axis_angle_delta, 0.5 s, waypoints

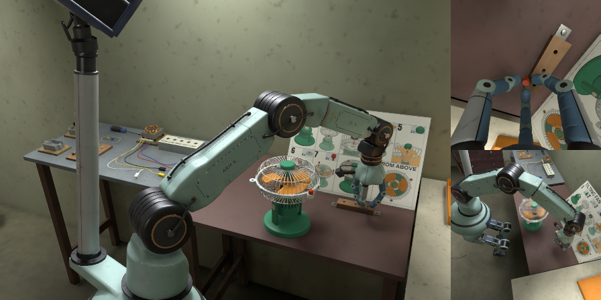R 579 -231 43, -1 0 -100, 99 17 0, 22, tips 0 -19 147, 17 9 146, -17 9 146. Base. Camera -505 -633 797, 66 60 -45, 65 -76 -5

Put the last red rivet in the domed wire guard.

position: 0.2 -0.1 -0.8; rotation: -0.33 -0.94 0.03 0.1; gripper: 1.3; thumb: 0.0 0.5 0.0; index: -0.4 -0.2 0.0; middle: 0.4 -0.2 0.0
base: 0.0 0.0 0.0
